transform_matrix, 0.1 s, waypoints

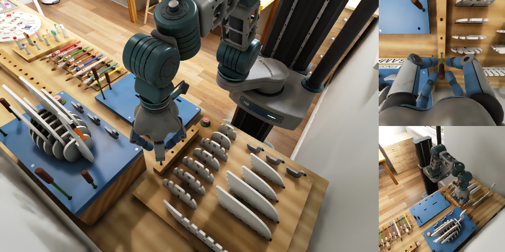R 591 -101 1015, 0 0 -100, 71 70 0, 30, tips 0 -25 158, 25 0 158, 0 24 157, -25 0 157. Base. Camera 802 110 1491, -52 -31 -80, -59 81 7
matrix: -0.704 0.710 -0.002 0.591 0.710 0.704 0.002 -0.101 0.003 0.000 -1.000 1.015; gripper: 0.030; thumb: 0.000 -0.025 0.158; index: 0.025 0.000 0.158; middle: 0.000 0.024 0.157; ring: -0.025 0.000 0.157
base: 0.000 0.000 0.000

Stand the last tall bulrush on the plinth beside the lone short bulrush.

matrix: -0.705 0.709 -0.006 0.590 0.709 0.705 -0.002 -0.101 0.002 -0.006 -1.000 1.015; gripper: 0.022; thumb: 0.000 -0.021 0.157; index: 0.022 0.000 0.157; middle: 0.000 0.022 0.156; ring: -0.022 0.000 0.156
